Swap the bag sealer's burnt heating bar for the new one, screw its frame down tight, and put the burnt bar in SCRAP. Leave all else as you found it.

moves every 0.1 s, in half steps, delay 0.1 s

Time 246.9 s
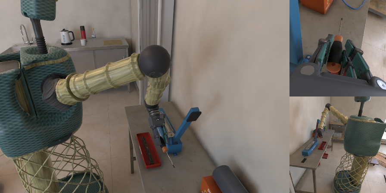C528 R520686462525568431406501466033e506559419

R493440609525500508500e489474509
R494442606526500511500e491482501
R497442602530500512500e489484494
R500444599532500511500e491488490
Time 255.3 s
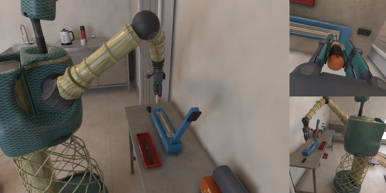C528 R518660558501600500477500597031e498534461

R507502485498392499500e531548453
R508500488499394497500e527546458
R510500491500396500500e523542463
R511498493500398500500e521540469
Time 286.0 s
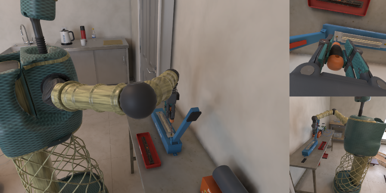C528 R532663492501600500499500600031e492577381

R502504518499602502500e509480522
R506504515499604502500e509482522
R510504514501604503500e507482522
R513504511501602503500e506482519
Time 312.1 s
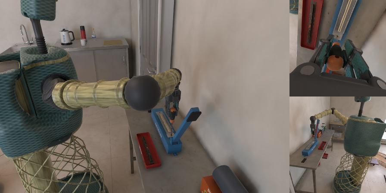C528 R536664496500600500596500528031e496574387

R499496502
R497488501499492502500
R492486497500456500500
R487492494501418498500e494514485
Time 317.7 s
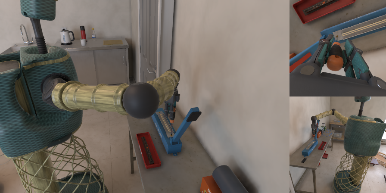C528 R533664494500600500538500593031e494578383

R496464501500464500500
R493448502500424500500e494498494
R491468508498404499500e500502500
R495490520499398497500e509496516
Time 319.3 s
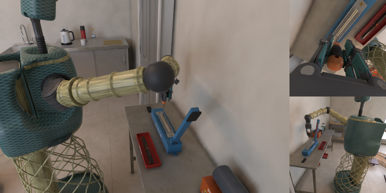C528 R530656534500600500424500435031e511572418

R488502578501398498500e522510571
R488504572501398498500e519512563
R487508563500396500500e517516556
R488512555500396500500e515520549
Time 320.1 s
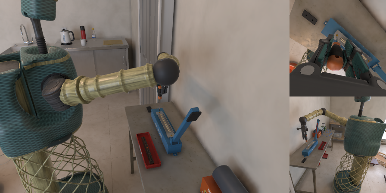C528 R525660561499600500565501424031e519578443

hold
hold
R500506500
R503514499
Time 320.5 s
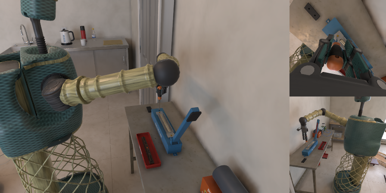C528 R525661562499600500572501431031e519579443

R503516499
R501512498
R498506499
hold
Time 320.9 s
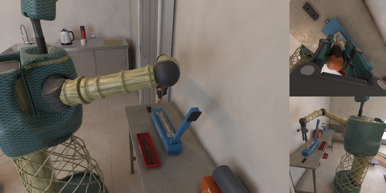C528 R526664562499600500572501431031e520580443

hold
R501506496500544500500e499500496
R505506491500588500500
R504506487499602502500e496488492
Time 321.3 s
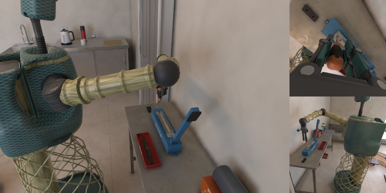C528 R526664561500600500563500422031e519580443

R502506488499604502500e496490492
R500506487499604502500e494486492
R498506489501602503500e494484494
R494506487501600503500e494484492
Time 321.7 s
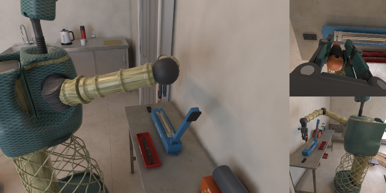C528 R527664558500600500490500401031e518576441

R491506489501600503500e494482494
R491506490501602503500e493482496
R488506492501602503500e492482497
R487506496499602502500e494482500
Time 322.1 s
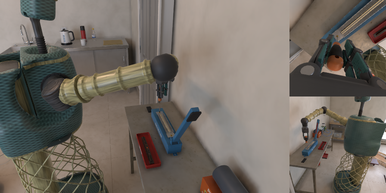C528 R525664555501600501424501435031e517572440

R486506497499600502500e494480504
R489506496501574503500e495484503
R494506498501534503500e497494501
R498506499499510502500
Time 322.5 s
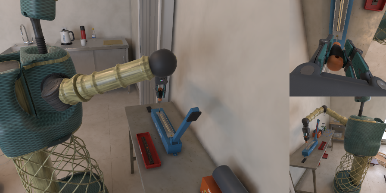C528 R523664554501600500400501496031e515567440

hold
hold
R496506501499526502500
R493506502499562502500e497490508
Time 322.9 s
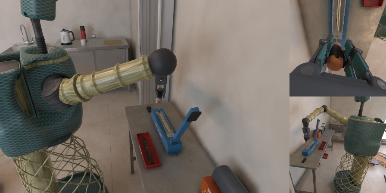C528 R523664554501600500400501500031e515567440

R490506503499582502500
R490506505499590502500e493478515
R489506507499592502500e492476516
R489506507499594502500e492476518
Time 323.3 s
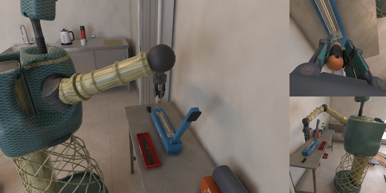C528 R521664555500600500414500551031e513563442

R490506509499594502500e492474518
R492506510499594502500e492476523
R495506509499572502500
R497506503499536502500
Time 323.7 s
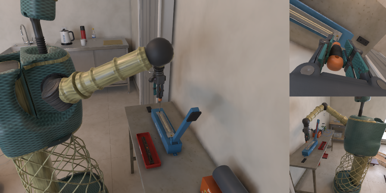C528 R519664557501600500464500593031e512557446

hold
hold
R500494500
R499480502
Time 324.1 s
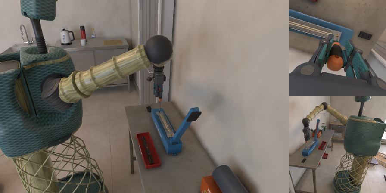C528 R519664557500600500476500597031e511556447

R498466499
R493454489e488480479
R480442453501508496500e479476442
R469434416499510496500e469468409
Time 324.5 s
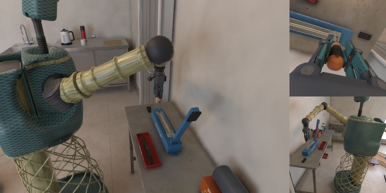C528 R519664556498600500478499597031e511556445

R464466395498506499500e471488397
R473486398495502503500e473502404
R489496408485494508500e482508435
R498500419475482513500e493506472
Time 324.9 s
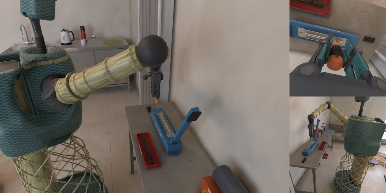C528 R513653536500600500483500599031e504552423

R510508434465472518500e506502515
R521522444455462521500e519502551
R528538455450454523500e530506586
R526550460445448526500e534512611
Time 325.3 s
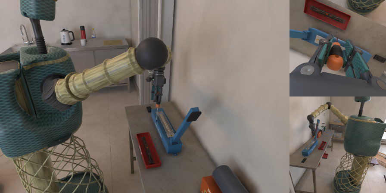C528 R515654520491596475462520590031e505553424

R518564464440444528500e537522633
R512576466437440529500e536536643
R503586461437438531500e533550640
R493592451439438532500e527560632
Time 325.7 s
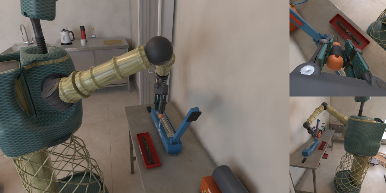C528 R519667511491574433425540553031e512558450

R488590437443440531500e520564608
R482586422448444529500e514558589
R482578409455448527500e495524602
R485566400463454528500e479496611
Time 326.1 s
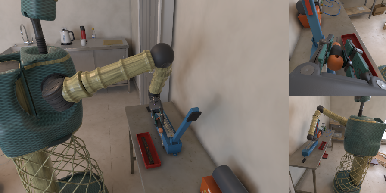C528 R517687498514539409405531498031e517570473

R492548394475460525500e476488589
R500532386483466524500
R515518381495476521500
R529508377506484521500e505470409
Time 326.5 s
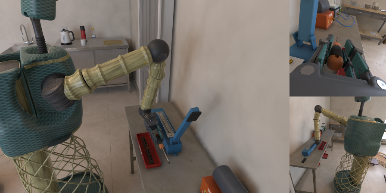C528 R516697475537524410407509464031e513569490

R542490377517492518500e496442361
R550476378524498517500e481424331
R556472378528502516500
R556476379529504514500e448414366
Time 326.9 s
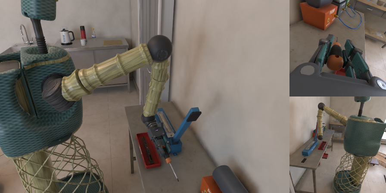C528 R525696447539539416409501458031e512557462

R547492404524504510500e457442409
R532508437516502508500e478482429
R512528472e503516465
R498544499502500501500
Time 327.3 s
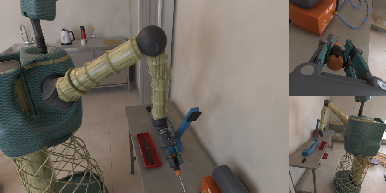C528 R535694427532557424408500461031e504545438

R494554519
R492556525e531550521
R491554520e527550513
R492552512e523546512
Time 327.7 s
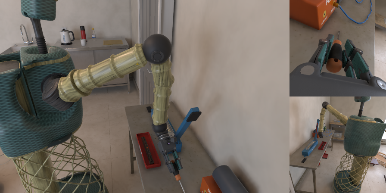C528 R535705429532556424408500461032e510555442

R496542511e518536510
R499530510e511528504
R498520506
R497512501502498501521
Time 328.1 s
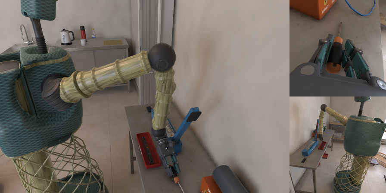C528 R534714431532556424408500461031e514564445

hold
hold
hold
hold
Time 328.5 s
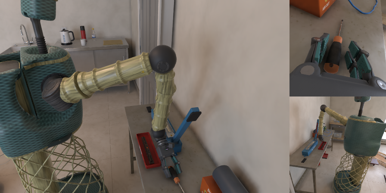C528 R534716431533557424408500460052e515565446

hold
R498484499502502501504
R497464501500502500518
R489436507494500498500e478450501
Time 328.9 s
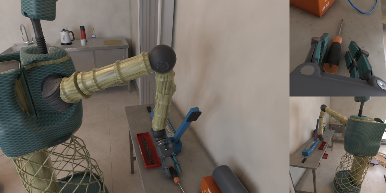C528 R533714431532557425408500461053e514564445

R478414514491500497500e471438511
R461408529492500497500e465428516
R444412540498500499500e459426514
R437414544504500501500e450420498
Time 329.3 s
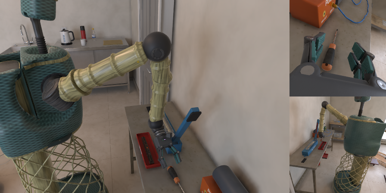C528 R529698434533554422408500461071e508550446

R439418543507500504500e444422483
R454436531505502504500e454440487
R472456520502502501500e471462499
R490478511e487482502
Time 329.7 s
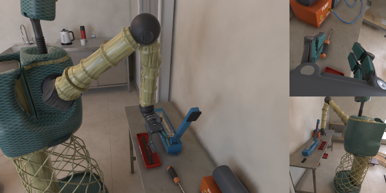C528 R516681443532557425408500461070e497534444

R498494506
hold
hold
hold
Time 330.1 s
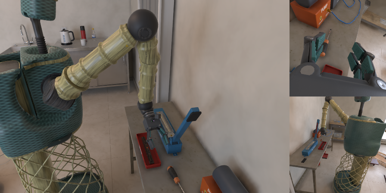C528 R515678444532557425408500461070e495532444

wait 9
R498498499
hold
hold
hold
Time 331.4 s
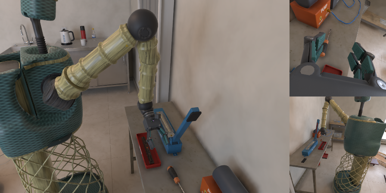C528 R515678444532557425408500461071e495532444

R500500500
hold
R499500502
done
